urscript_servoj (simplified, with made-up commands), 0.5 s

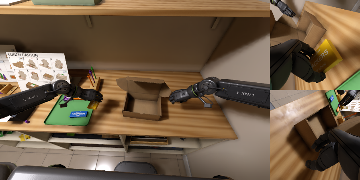R joints 101 63 -125 110 -76 37 117, 469 -230 132, 27 -14 -95, -3 99 -15, 32, tips 12 17 104, 18 62 106, 4 62 106, -10 62 102, -23 64 92. L joints 61 74 -82 105 -70 41 97, 467 275 112, 34 0 -94, 1 100 0, 51, tips 13 -12 104, 17 -76 107, 3 -76 106, -11 -76 102, -23 -74 92. Torso joints 847. Base. Head 3 50. Camera 131 5 633, 64 3 -77, 5 -100 0
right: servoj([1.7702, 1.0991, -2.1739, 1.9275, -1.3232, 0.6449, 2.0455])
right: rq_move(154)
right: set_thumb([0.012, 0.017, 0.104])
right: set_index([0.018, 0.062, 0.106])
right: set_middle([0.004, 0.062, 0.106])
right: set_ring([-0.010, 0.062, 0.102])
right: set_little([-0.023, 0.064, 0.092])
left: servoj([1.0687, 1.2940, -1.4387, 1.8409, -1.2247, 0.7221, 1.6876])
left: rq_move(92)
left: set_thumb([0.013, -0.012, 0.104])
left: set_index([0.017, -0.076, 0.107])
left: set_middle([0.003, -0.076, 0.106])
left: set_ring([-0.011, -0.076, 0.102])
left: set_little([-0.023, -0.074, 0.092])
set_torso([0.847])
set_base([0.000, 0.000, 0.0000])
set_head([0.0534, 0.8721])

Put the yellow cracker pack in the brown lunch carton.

right: servoj([1.7721, 1.1011, -2.1737, 1.9296, -1.3230, 0.6462, 2.0458])
right: set_thumb([0.013, 0.017, 0.105])
right: set_little([-0.023, 0.063, 0.092])
left: servoj([1.1915, 1.0146, -1.5393, 1.9679, -1.7024, 0.6710, 2.3414])
left: rq_move(139)
left: set_thumb([0.012, -0.021, 0.103])
left: set_index([0.017, -0.075, 0.107])
left: set_middle([0.004, -0.067, 0.105])
left: set_ring([-0.011, -0.075, 0.102])
left: set_little([-0.023, -0.075, 0.092])
set_base([0.000, 0.000, 0.0003])
